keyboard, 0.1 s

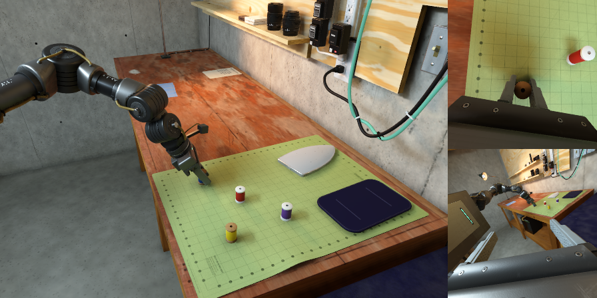R -325 328 -39, 17 10 98, 98 11 -18, 110. L -66 569 774, 49 87 11, 22 0 -98, 26. Camera 1489, -1 52 85, 100 2 0

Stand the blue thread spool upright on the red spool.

L> d4 r10 s3 e1 x26
